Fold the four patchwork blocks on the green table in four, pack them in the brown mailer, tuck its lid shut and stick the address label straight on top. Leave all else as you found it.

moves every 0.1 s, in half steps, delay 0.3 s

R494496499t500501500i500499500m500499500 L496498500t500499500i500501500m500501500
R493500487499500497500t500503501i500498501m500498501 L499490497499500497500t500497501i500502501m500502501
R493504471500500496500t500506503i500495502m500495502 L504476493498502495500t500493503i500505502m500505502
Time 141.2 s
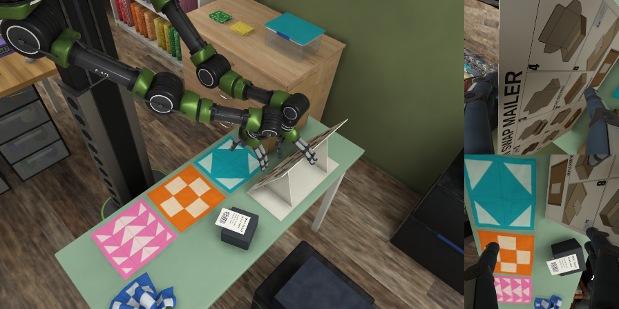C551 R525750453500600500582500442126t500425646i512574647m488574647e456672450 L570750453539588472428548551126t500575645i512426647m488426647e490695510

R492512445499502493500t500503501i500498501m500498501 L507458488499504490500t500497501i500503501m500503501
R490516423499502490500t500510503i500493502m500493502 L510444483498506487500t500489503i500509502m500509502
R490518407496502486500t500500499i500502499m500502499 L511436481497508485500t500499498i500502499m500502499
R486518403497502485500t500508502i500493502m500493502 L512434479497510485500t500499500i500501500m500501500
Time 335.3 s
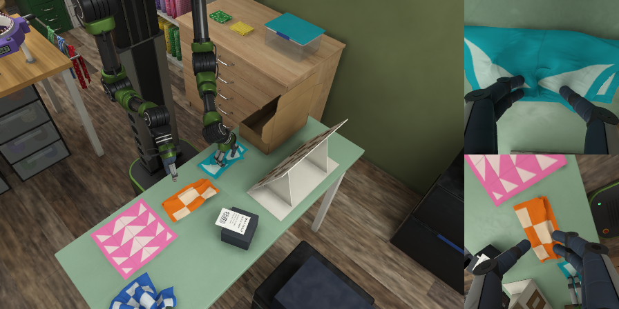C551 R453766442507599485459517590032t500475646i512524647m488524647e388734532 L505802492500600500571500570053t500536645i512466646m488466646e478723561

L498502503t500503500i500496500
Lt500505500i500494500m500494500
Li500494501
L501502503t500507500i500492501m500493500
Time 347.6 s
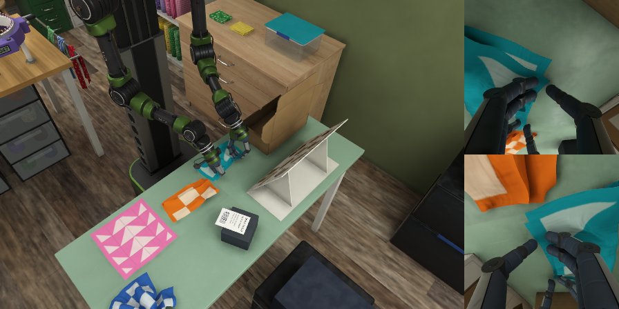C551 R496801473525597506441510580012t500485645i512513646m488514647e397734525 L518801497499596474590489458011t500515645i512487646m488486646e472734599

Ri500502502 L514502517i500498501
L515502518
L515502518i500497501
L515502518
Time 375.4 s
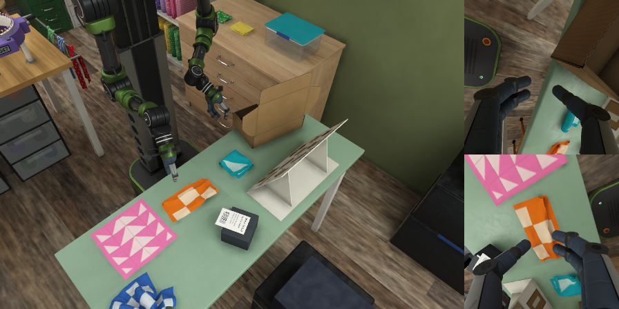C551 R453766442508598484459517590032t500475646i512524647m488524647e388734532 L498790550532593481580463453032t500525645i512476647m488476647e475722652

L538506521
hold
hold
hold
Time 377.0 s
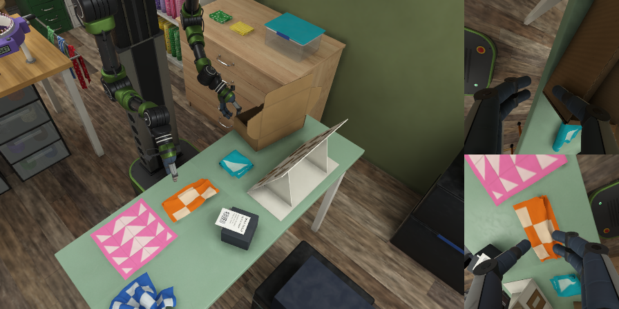C551 R453766443508598484459518590032t500475646i512524647m488524647e388734532 L512794554532593481580463453032t500525645i512476647m488476647e456721652

L506500457
L508500457
L509498459
L510498462
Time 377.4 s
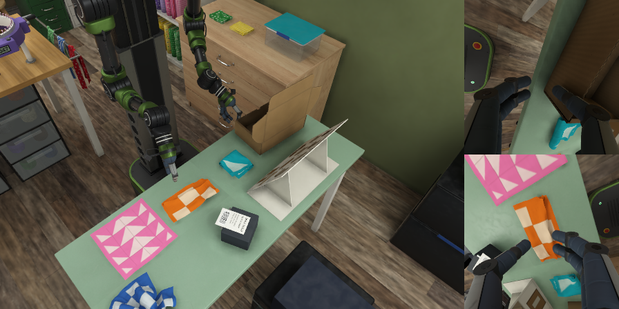C551 R453766443508598484459518590032t500475646i512524647m488524647e388734532 L512793547532593481580463453032t500525645i512476647m488476647e459724647

L508498470
L506500476
hold
hold
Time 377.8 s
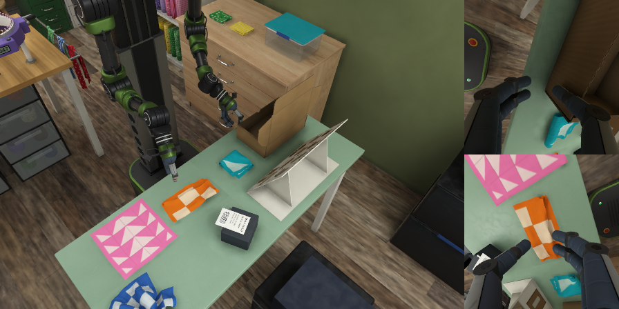C551 R453766442508598484459517590032t500475646i512524647m488524647e388734532 L514793540532593481580463453032t500525645i512476647m488476647e461727641

hold
hold
B500499500
B500492500
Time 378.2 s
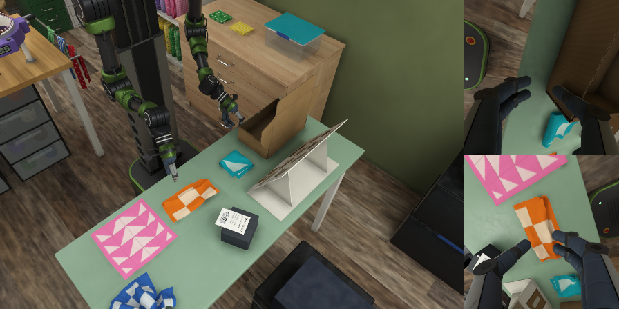C551 R453766442508598484459517590032t500475646i512524647m488524647e388734532 L515793538532593481580463453032t500525645i512476647m488476647e461728638

L498498499 B500478501
B500463501
L490496492 B500451501
B500444501
B500443501
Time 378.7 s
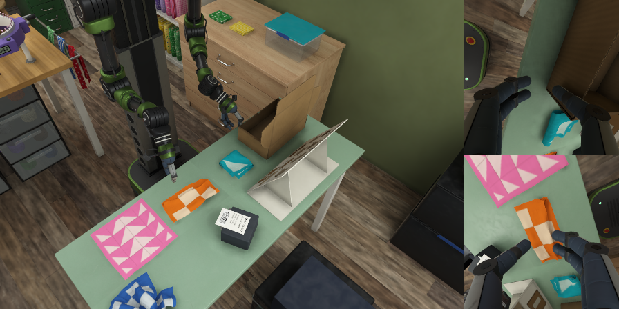C551 R452766441507598484459518590032t500475646i512524647m488524647e385734529 L513794536532593480580463453032t500525645i512476647m488476647e459728635

B499448501
B499458501
B500472500
B500488500
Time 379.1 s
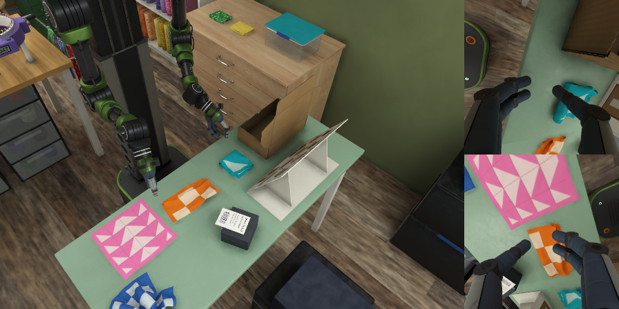C551 R435767424508598485459517590032t500475646i512524647m488524647e370734513 L496793519532593481580463453032t500525645i512476647m488476647e443728620

hold
hold
hold
hold
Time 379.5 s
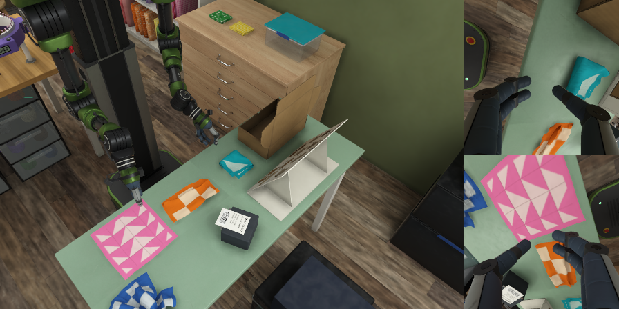C551 R425767415508598485459517590032t500475646i512524647m488524647e360734504 L486793510532593481580463454032t500525645i512476647m488476647e433728611

hold
hold
hold
hold
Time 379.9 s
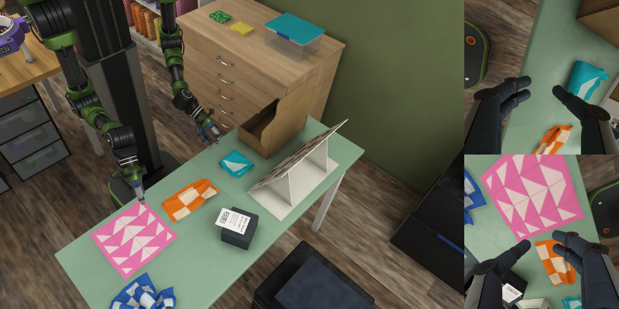C551 R427766416508598484459518589032t500475646i512524647m488524647e361734505 L488794512532593481580463454032t500525645i512476647m488476647e434728611

hold
R510498503501500498500t500501500i500499500m500499500 L501492487499502506500t500498500i500502500m500501500
R520500505505500496500 L500484468498502512500t500495499i500504499m500504499
R534504505508498490500t500504499i500496499m500496499 L499472440495504520500t500499500i500501500m500501500
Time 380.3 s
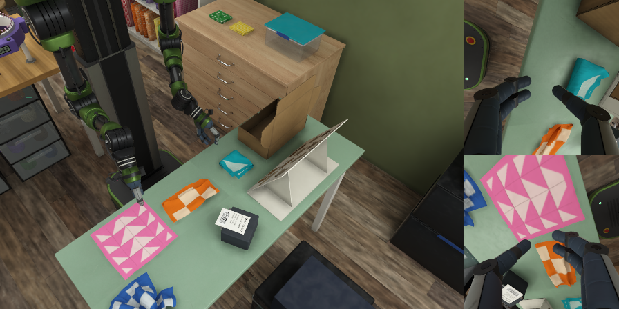C551 R426766416508598484459517589032t500475646i512524647m488524647e361734504 L487793511532593481580463454032t500525645i512476647m488476647e434728611

R546508507509498489500t500503500i500496500m500496500 L502468423494504527500t500495499i500504499m500505499
R552514509510498487500t500503499i500497499m500497499 L502466410494506531500t500498501i500502501m500502501
R556518511512498486500t500506498i500495498m500495498 L505468404495506534500t500496500i500504500m500504500
R557522509512498486500t500500501i500499500m500499500 L505474400494506536500t500496501i500504501m500504501
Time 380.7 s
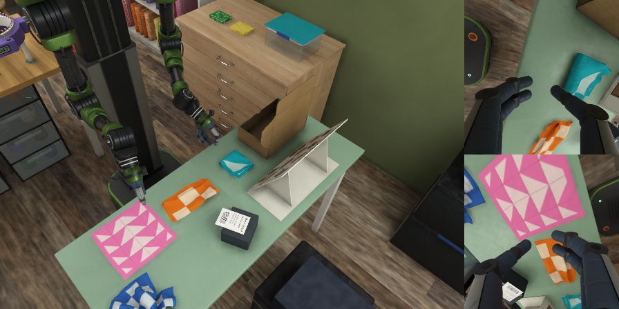C551 R429767416509599486459517590030t500476645i512523647m488523647e362734503 L487792507527594480582467453027t500522645i512478646m488478646e433729608

R557526509512496486500t500503500i500498500m500497500 L506480398493506533500t500496500i500505500m500505500
R556530506512496486500t500500501i500499501m500499501 L507486396494506527500t500499500i500501500m500501500
R556532506511498485500t500504500i500496500m500496500 L508492392496504519500t500494498i500505498m500505498
R556536506510498487500 L509498386t500499500i500501500m500501500
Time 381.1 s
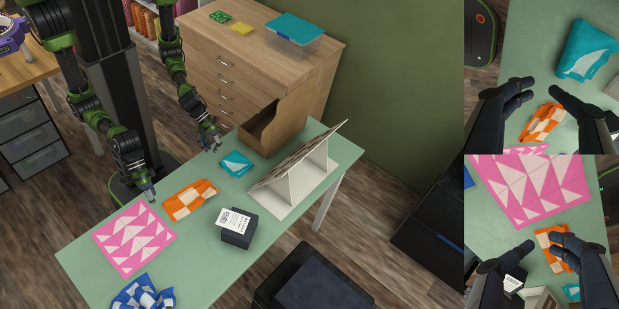C551 R438769417517598492459514590020t500481644i512518645m488518646e364734500 L487787492509597477585480452019t500518645i512482647m488482647e436733594

R559540505508498490500i500499500m500498500 L510502380t500495499i500504499m500504499
R562548505t500502500i500498500m500499500 L511504378t500492497i500507498m500507498
R563558503t500503499m500498500 L512506381t500501501i500500501m500500501
R558566503t500501500m500499500 L512510392i500498501m500498501
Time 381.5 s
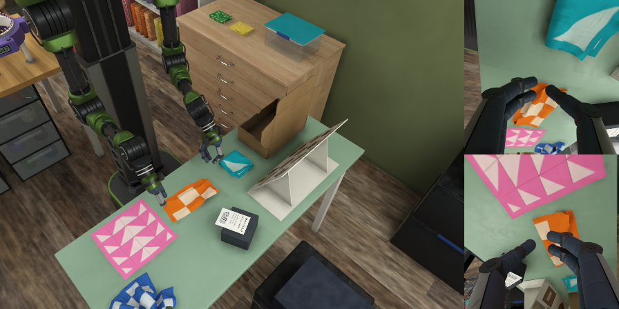C551 R447775418524597499459511590016t500483645i512516646m488515646e367734497 L489786475497597475586490450011t500514645i512486646m488486646e442734578

R548572504t500504499i500498499m500497499 L508514408
R535570503t500499500i500501500m500501500 L502528430
R522568505t500499501i500500501m500501501 L500544450
R511558504m500501501 L497554469
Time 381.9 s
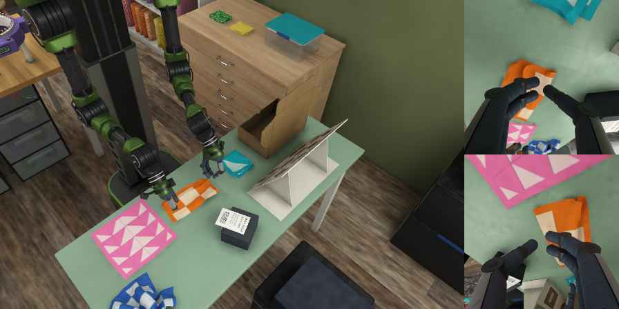C551 R457783419526597501458510590011t500486645i512514646m488514646e372733493 L491787456496597475586490450008t500512645i512488646m488488646e449732560

R505548503 L497556480
R501532503 L498540492
R501516503 L499522497
hold
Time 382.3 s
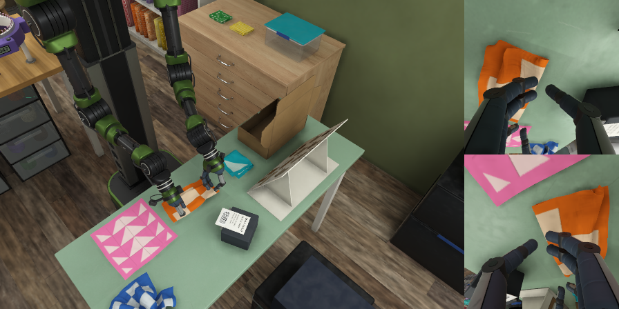C551 R462794419526597501458510590012t500485645i512514647m488514647e375733491 L491793446496597475586490450011t500515646i512486646m488486646e451729550

hold
hold
hold
hold
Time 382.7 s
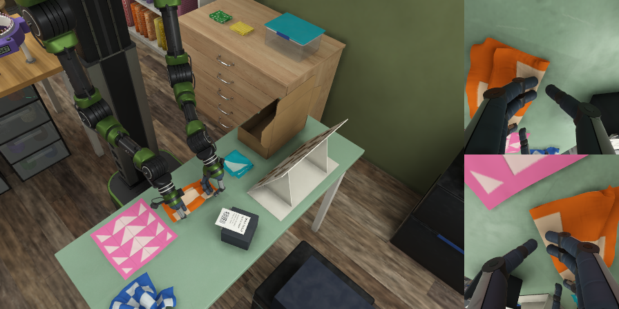C551 R462799419526597501458510590012t500485646i512514647m488514647e376733491 L491798444496597474586490450011t500515646i512486647m488486646e452729548

hold
R498498499
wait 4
R499500502 L499500502
R499504502 L499504502
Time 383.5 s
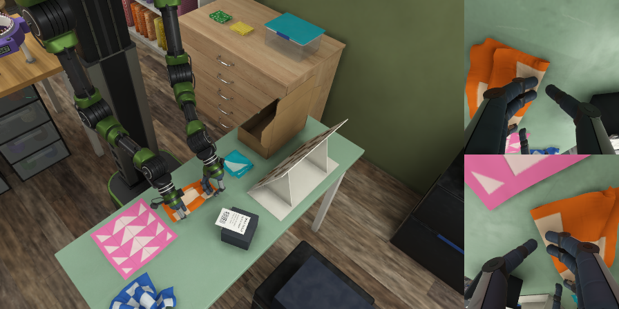C551 R462799419526597501458510590012t500485646i512514647m488514647e376733490 L491799444496597474586490450011t500515646i512486647m488486646e452729548

R499506502
R499508502 L499504502
R496508507 L496502507
R490508513 L490502513
R484506525 L484500525
R478506536 L476500535
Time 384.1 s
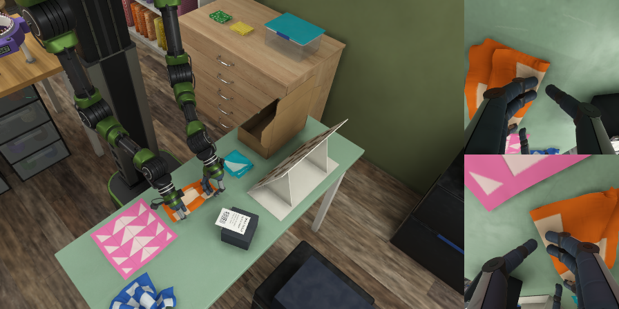C551 R462800419526597501458510590012t500485646i512514647m488514647e376733490 L491799444496597474586490450011t500515646i512486647m488486646e452728548

R474504543 L471500543
R472504546 L469502547
R471504548 L471500548
R473504549i500502500 L471500548
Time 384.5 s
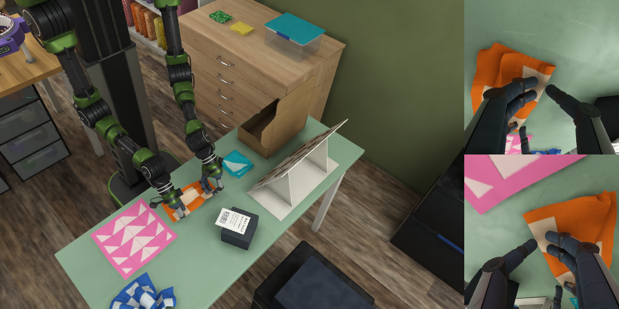C551 R460801422526597501458510590012t500485646i512514647m488514647e374733493 L489800447496597474586490450011t500515646i512486647m488486646e450730551

R474502547i500504501 L472502551
R474502550 L473502552
R476502551i500505502 L476502551
R476502551i500506502 L476500551
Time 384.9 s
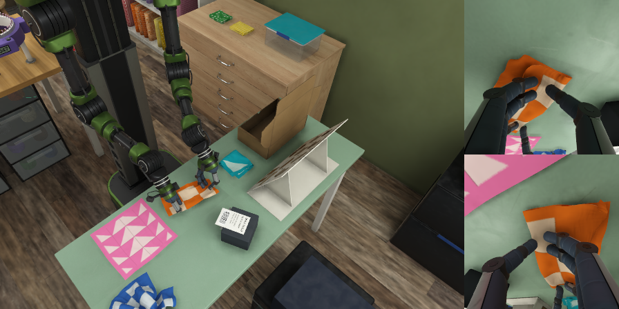C551 R456801429526597501458511590011t500485646i512511646m488514647e368734498 L484800454497597474586490450011t500515646i512486647m488486646e448732559

R477504549 L476502551
R479504550i500507502 L476502551
R479504550 L478502552
R480504553i500507503 L481502551
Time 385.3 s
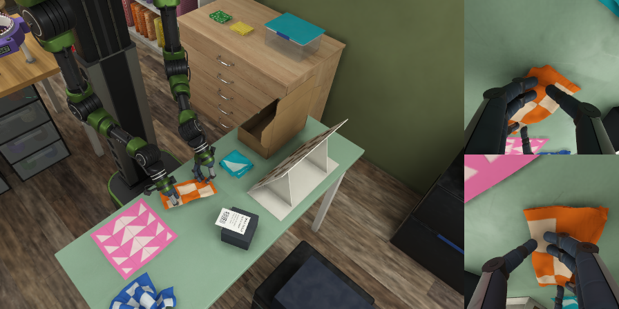C551 R452801436526597501458511590011t500485646i512511645m488514647e362734502 L480800462496597474586490450011t500515646i512486647m488486646e445733568

R481504554i500508503 L481502554
R483504555i500508503 L483502555
R485504556i500509504 L483502555
R485504556 L486502554
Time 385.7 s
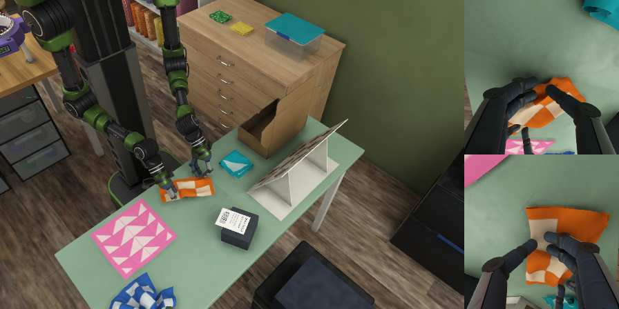C551 R449801444526597500458511590011t500485646i512512645m488514647e356734506 L477801470496597474586490450011t500515646i512486647m488486646e443734576

R486504554i500510504 L486502554
R488504555 L487502557
R488504555 L488502555
R491504552i500510504 L490502551
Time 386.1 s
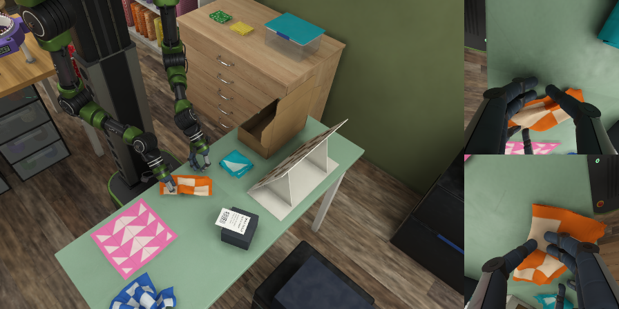C551 R447801452526597500458511590011t500485646i512512646m488514647e351733508 L474801478496597474586490450011t500515646i512486646m488486646e441734584

R491504545i500511504 L493502546i500498501
R495504538 L495502538
R495504529i500511503 L496502528
Li500497502
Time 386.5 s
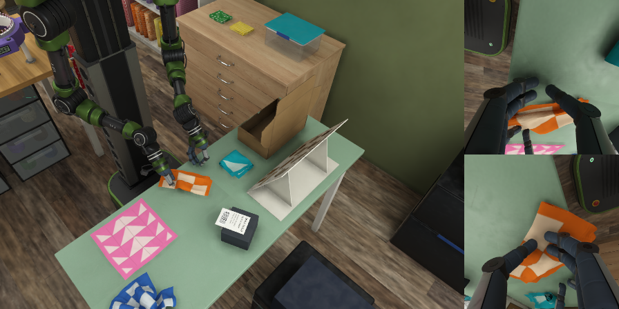C551 R445801460526597501458511590011t500485646i512512646m488514647e346732509 L472801487496597474586490450011t500515646i512488646m488486646e439733592

Li500496502
hold
Li500495502
hold
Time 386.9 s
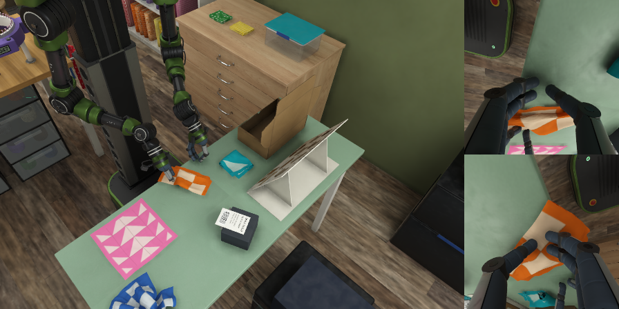C551 R445801465526597501458511590012t500485646i512514647m488514647e343732508 L472801492496597474586490450010t500515646i512488646m488486646e437732597

Li500494502
L500492500
L505472496i500493502
L509454484500502500500
Ri500509502 L516442468498504499500i500500499
Ri500508502 L518446448498510499500i500503499
L520456424500516500500i500504499
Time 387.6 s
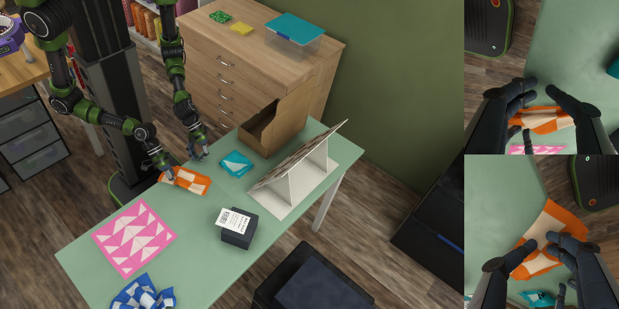C551 R445801465526597501458511590012t500485646i512515647m488514647e343732508 L472800492496597474586490450012t500515646i512484647m488486646e437732597

L517468404500522500500
L515478387500524500500
L512484381500524500500
Ri500507503 L508490383500524500500
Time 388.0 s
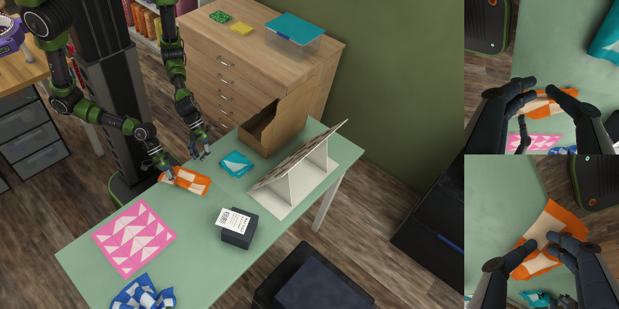C551 R445801465526597501458511590013t500485646i512515647m488514647e343732508 L475792485496596474584489446012t500515646i512485647m488486646e438733592

Ri500506503 L503508396500520500500
L499538415
L497560439
Ri500505502 L497566464
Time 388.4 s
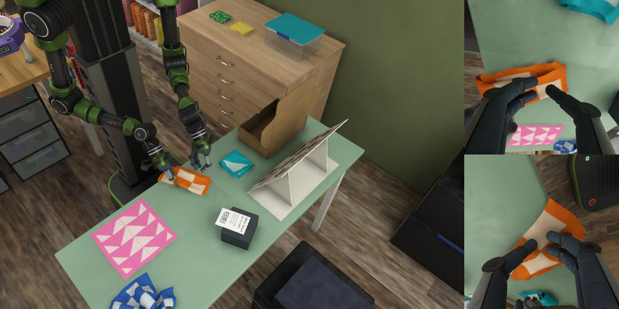C551 R445801465526597501458511590013t500485646i512516647m488514647e343732508 L477789467492597475576490436011t500515646i512486647m488486646e443734575

L499552486
L499532497
hold
Ri500504502
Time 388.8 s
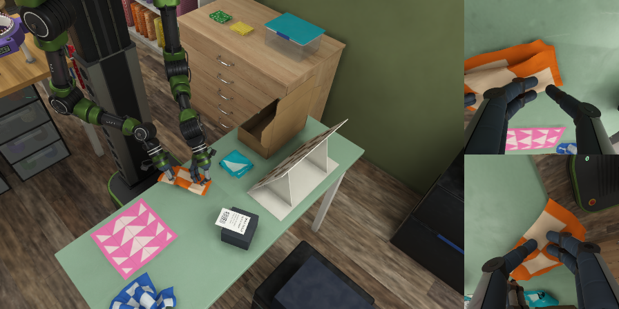C551 R445801465526597501458510590013t500485646i512515647m488514647e343732508 L477797455491597476572490432011t500515646i512486647m488486646e446733563

L499500502
hold
R499506502
L499502502
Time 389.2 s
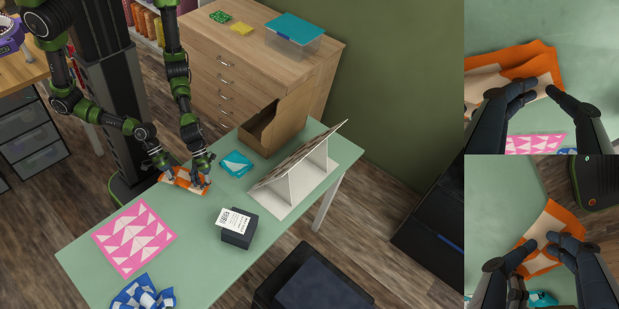C551 R445801465526597501458510590013t500485646i512515647m488514647e343732508 L477801455491597476572490432011t500515646i512486647m488486646e447733562

R497504501500502500500i500504501 L499504502
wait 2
Ri500503501 L499504502
R499504502
R500504500500498500500 L503502506500498500500i500499501
